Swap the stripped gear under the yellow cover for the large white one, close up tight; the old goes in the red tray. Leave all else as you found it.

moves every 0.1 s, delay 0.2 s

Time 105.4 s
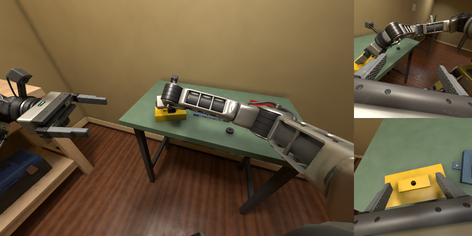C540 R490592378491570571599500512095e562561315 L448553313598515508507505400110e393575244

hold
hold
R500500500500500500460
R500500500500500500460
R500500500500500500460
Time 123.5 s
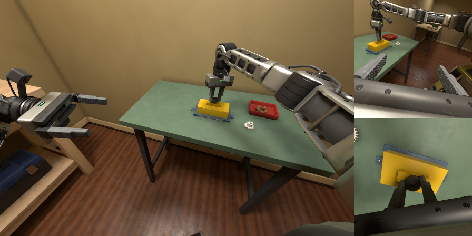C540 R545586383500600500402500480031e574538318 L448553313598515508507505400110e393575244

R500500500500534500500
R500500500500550500500
R500500500500555500500e499504500
R500500500500556500500
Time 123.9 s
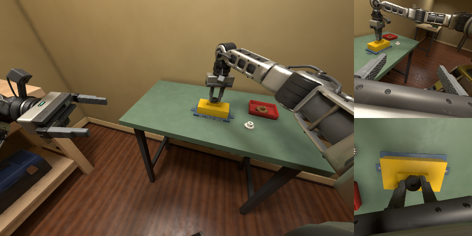C540 R545586383500600500403500523031e574538318 L448553313598515508507505400110e393575244

R500500500500556500500
R500500500500556500500
R500500500500556500500
R500500500500556500500
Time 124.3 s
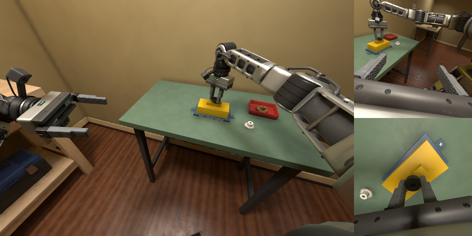C540 R545586383500600500450500587031e573539318 L449552313598515508507505400110e393575244

R500500500500556500500
R500500500500556500500
R500500500500556500500
R500500500500556500500
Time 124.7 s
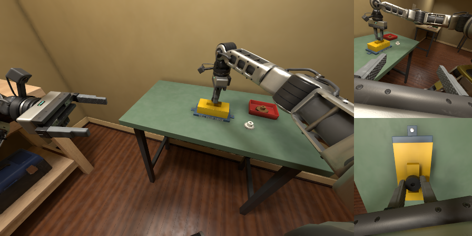C540 R545586383500600500530500595031e573540318 L448552313598515508507505400110e393575244

R500500500500556500500e498505500
R500500500500556500500
R500500500500556500500
R500500500500556500500
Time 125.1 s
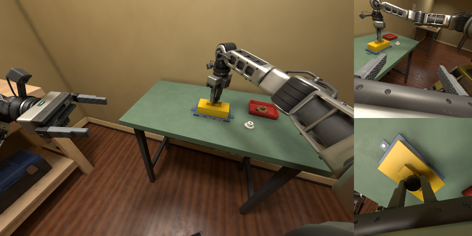C540 R545586383500600500590500543031e573542318 L448553313598515508507505400110e393575244

R500500500500556500500
R500500500500556500500
R500500500500556500500
R500500500500556500500
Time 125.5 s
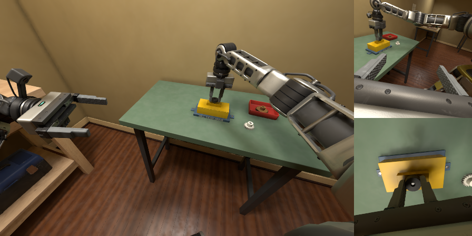C540 R545587383500600500593500463031e572543318 L448553313598515508507505400110e393575244

R500500500500556500500
R500500500500556500500
R500500500500556500500
R500500500500556500500
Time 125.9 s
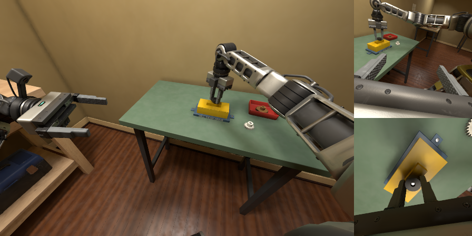C540 R545587383500600500536500407031e572544318 L448553313598515508507505400110e393575244

R500500500500556500500e496506500
R500500500500556500500
R500500500500556500500
R500500500500543500500
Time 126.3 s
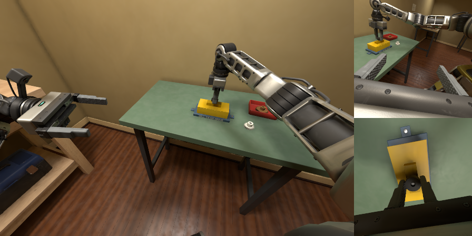C540 R545587383500600500456500410031e570546317 L448553313598515508507505400110e393575244

R500500500500522500500
hold
hold
R500500500500499500513
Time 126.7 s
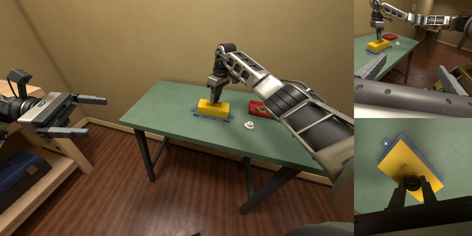C540 R545587383500600500424500435031e570547317 L448553313598515508507505400110e393575244

hold
R500500500500500500500
hold
R500500500500496500500
R500500500500477500500
